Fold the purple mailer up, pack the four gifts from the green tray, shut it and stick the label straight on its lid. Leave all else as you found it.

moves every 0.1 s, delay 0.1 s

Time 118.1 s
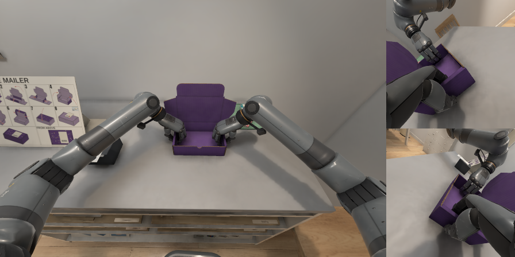C545 R529628353501600500400501505004t517537623i524557624m506559623r486560620e597590279 L476630360499600499400499506004t517462622i525441623m506441624r486442622e404590293

hold
R500501500t501511497i500493498m500498500 L500501500t502487495i499508497r500503499
R500502500t500505499i500497499m500499500 L500502500t501495498i500503499m500501499r500501500
R500503499t500499500i500501500m500500499r500501500 L501503499t500501500i500499500m500499500r500499500
Rm500501500 Lt500501500r500499500
R500503500t500499500i500502500m500502500r500502500 Lt500501500i500498500m500498500r500498500
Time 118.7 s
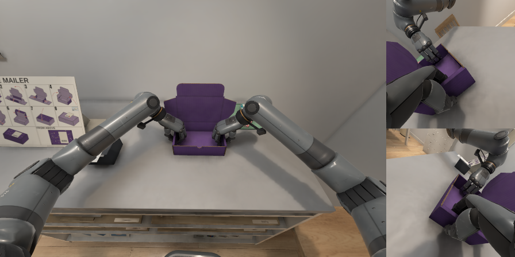C545 R529628353501600500400501505007t516535623i525559624m506559622r486560620e597590279 L476630360499600499400499506007t517464623i525441623m506441623r486442622e404590293

Rt501498500i500502500m500503500r500503500 Lt500501500i500497500m500497500r500497500
Rt500495500i500505500m500505500r500505500 Lt500505500i501494501m500494501r500495500
R500500500t500489500i501509500m500509501r499508500 Lt500511500i501487501m500489501r499493499
Rt500491500 Li501484502m500487502r499492499
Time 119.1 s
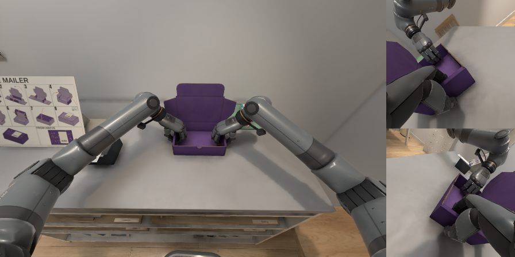C545 R529629352501600500400501505014t517532623i525562624m506564623r486565620e597590279 L476630360499600499400499506012t517468623i525439623m506438623r486438622e404590292

Rm500504501r500504501 Lt500507501i501485502m500488502r499493500
Ri500502501m500501501 Li501488502m500491502
Li501491501r500498500
Ri500501500
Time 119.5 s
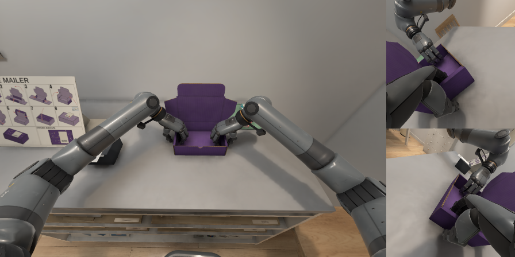C545 R529629352501600500400501505028t517524623i526569625m506570624r485570621e597590279 L476629360500600499400500506033t517477624i526426625m506427624r485430621e404590293

Lm500497501
R500499500t500498500i500502500m500502500r500502500 L501503499t500503500i501493500m500494501r500496500
R500485500t500494500i500505500m500505500r500505500 L501490499t500505500i501492500m500492501r500495500
R500467499t500497500i500502500m500502500r500502500 L501472498
